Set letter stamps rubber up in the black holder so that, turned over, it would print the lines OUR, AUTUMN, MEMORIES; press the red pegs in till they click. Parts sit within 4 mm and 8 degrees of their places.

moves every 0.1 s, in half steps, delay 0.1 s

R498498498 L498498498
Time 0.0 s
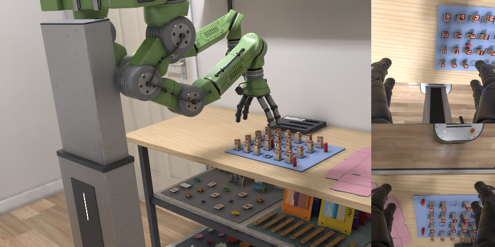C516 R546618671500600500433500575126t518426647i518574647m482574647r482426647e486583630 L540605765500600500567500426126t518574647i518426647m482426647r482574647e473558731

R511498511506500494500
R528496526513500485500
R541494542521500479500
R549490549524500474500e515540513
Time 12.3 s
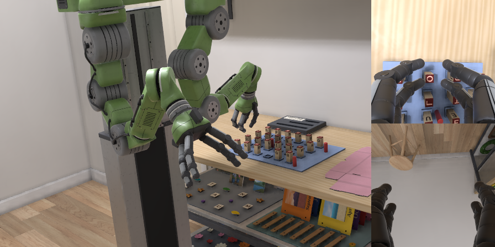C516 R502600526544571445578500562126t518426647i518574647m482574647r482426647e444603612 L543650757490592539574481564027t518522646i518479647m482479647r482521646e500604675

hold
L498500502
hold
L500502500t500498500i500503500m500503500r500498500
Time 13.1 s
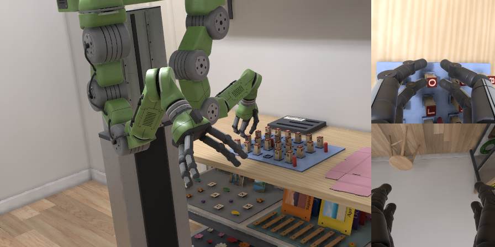C516 R502600526544571445578500562126t518426647i518574647m482574647r482426647e444603612 L543656757490592539574481564018t518517646i518484647m482484647r482517646e500605674

L500510500t500496500i500505500m500505500r500496500
L500504500t500496500i500505500m500500499r500501500
Lt500496500i500505500m500500499r500501500
Lt500496501i500505500
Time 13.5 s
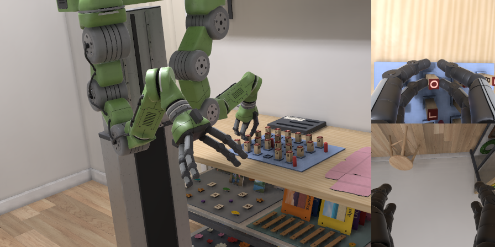C516 R502600526544571445578500562126t518426647i518574647m482574647r482426647e444603612 L543657757490592539575481564008t518513646i518489647m482484647r482517647e499606674

Lt500496500i500505500
Lt500495500i500505500
Lt500495500
Lt500497498i500505497m500505498r500494498
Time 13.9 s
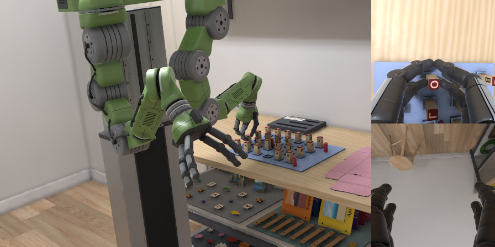C516 R502600526544571445578500562126t518426647i518574647m482574647r482426647e444603612 L543657757490592539575481564000t518507647i518494647m482484646r482518647e499606674

Lt500493496i500512494m500512496r500487495
Lt500498498i500504497m500505498r500494498
L500496502m500504499r500496499
L500488502
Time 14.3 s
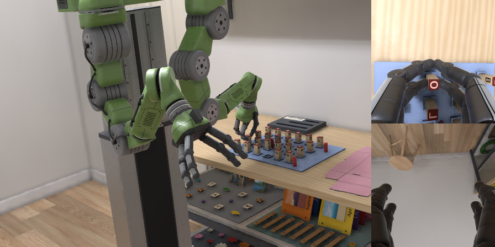C516 R502600526544571445578500562126t518426647i518574647m482574647r482426647e444603612 L543657757490592539575481564000t518507646i518495646m482485646r482516646e499606674

L498466502t500498499
L500446502
L510438507
L527442516
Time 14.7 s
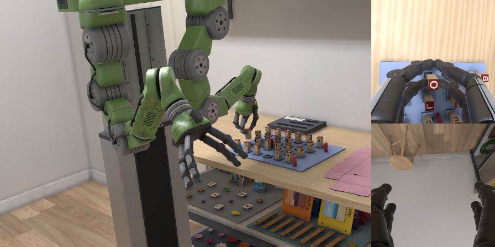C516 R502600526544571445578500562126t518426647i518574647m482574647r482426647e444603612 L544647757490592539575481564000t518507646i518494646m482485646r482516646e500604676

L552460529
L575478541
L593492552
L604498558500498500500
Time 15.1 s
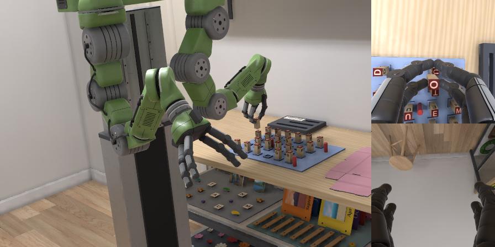C516 R502600526544571445578500562126t518426647i518574647m482574647r482426647e444603612 L556641763490592539575481564000t518507646i518494646m482485646r482516646e508604685

L606500557
L606498557
L606498557
L606498555
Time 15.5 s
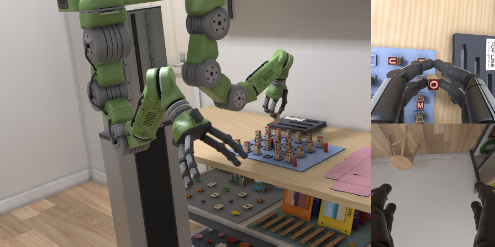C516 R502600526544571445578500562126t518426647i518574647m482574647r482426647e444603612 L582642776488592538574482565000t518507646i518494646m482485646r482516646e531601705

L606498557
L606498557
L604498558502500496500
L602500556
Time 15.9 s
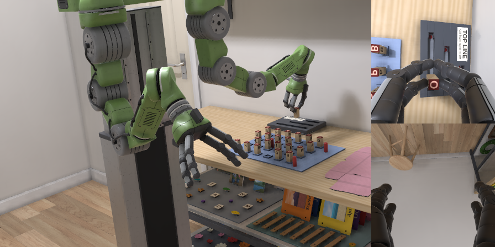C516 R502600526544571445578500562126t518426647i518574647m482574647r482426647e444603612 L602642787488592538574482565000t518507646i518494646m482485646r482516646e546595715

L591500550502500496500
L577502541
L550508527
L525516514500500498500
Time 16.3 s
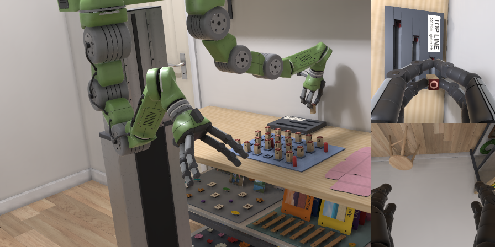C516 R503600526544571445578500562126t518426647i518574647m482574647r482426647e444603612 L622642797488592539573482566000t518507646i518494646m482485646r482516646e566580728

L508530505
L500536502
L498532500
L498522500
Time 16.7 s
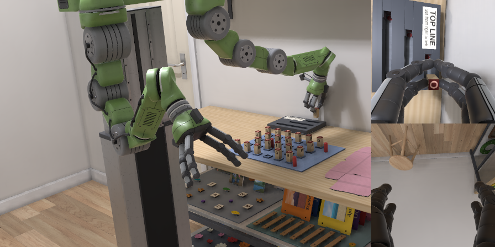C516 R502600526544571445578500562126t518426647i518574647m482574647r482426647e444603612 L623649797488592538573482566000t518507646i518494646m482485646r482516646e569579729

L498510500
L496504500500500498500
hold
hold
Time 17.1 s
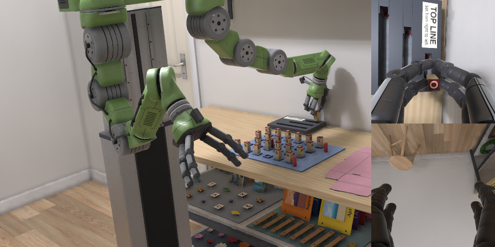C516 R502600526544571445578500562126t518426647i518574647m482574647r482426647e444603612 L624651797489592538573481566000t518507646i518494646m482485646r482516646e568579729

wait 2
L496496500
hold
L496496498
hold
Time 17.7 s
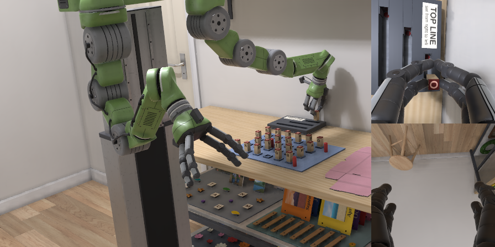C516 R502600526544571445578500562126t518426647i518574647m482574647r482426647e444603612 L623651797489592538573481566000t518507646i518494646m482485646r482516646e568579729

hold
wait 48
L498504498496502500500
L498510494490502501500
L498514494
